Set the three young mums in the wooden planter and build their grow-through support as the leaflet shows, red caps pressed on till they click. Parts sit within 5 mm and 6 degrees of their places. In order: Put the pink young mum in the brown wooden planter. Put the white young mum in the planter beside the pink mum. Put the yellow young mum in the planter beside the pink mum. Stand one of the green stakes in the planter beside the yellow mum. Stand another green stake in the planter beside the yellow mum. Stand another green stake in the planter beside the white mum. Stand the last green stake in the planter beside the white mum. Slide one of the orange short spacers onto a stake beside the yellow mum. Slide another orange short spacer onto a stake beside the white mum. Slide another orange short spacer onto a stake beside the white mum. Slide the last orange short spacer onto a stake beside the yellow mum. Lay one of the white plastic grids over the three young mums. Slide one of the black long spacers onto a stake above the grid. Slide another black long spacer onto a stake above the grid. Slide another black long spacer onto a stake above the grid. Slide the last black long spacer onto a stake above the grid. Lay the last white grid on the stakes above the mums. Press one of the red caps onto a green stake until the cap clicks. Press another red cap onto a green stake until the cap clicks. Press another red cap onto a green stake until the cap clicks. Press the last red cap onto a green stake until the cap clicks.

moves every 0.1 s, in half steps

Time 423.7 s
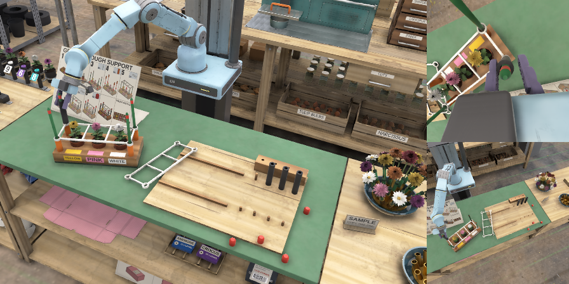C539 R365719567470582452414499551032e441639632

R514478509
R520460519
R529448525500498500506
R552448516
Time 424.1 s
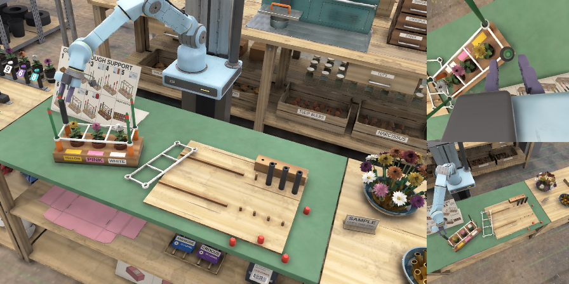C539 R370712570470582451414499551035e445632636

R574454500498496500500
R592466484498490502500e560458516
R601474478498484502500
R608482469498478502500
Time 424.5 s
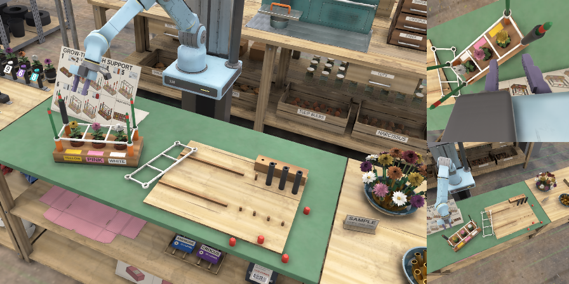C539 R389704568473581448411499545038e457622640

R606488467498474502500
R606494469498472502500
R606498467496472499500
R608500469496472499500
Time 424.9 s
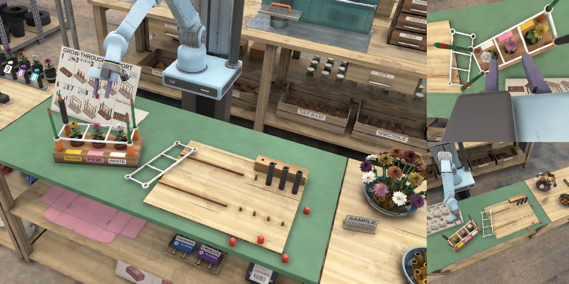C539 R412702561483580442403499526038e463616644

R607504471496472501500
R607506471496472501500e518492504
R607508473496472499500
R610512476496472499500
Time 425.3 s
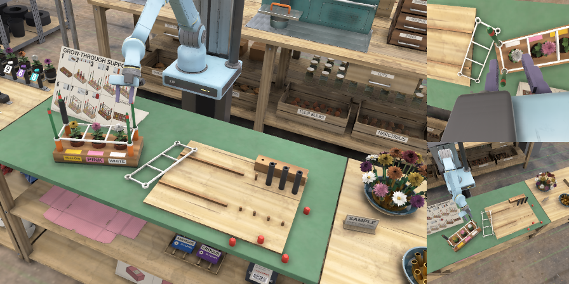C539 R436703554496578437400499505038e467615645

R606512477496472499500
R607514479496472499500
R607518479496472499500
R607518481496472499500
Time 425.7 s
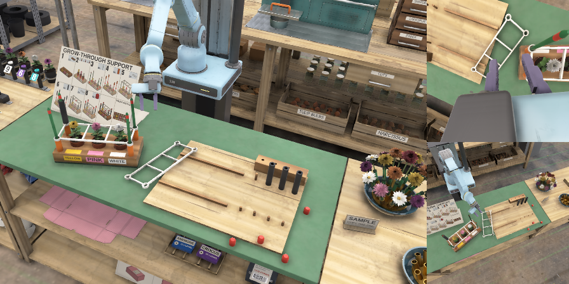C539 R459706550510576436401499484038e467615644

R607520481497472497500e501514480
R609522482497472497500e502518474
R611524482496472499500e502524472
R606524483496472499500e503528468
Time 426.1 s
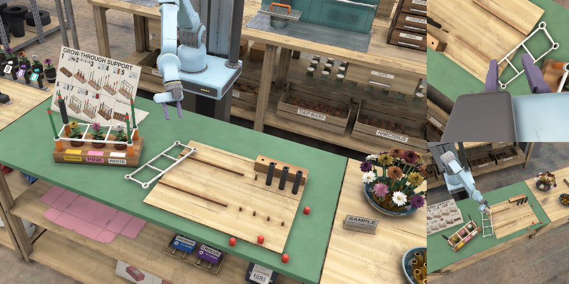C539 R483711545524574437407499464038e468619639

R604524483497472497500e508530465
R605526481497472497500e515532460
R605528481497472497500
R605528481497472497500
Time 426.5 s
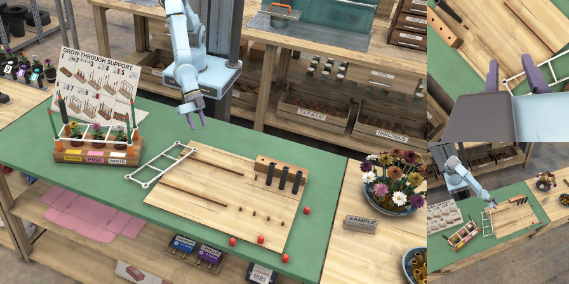C539 R506717541538572442417500445038e471626630

R603530478497472497500
R604530477497472497500
R602532476498472498500
R600534476498472498500
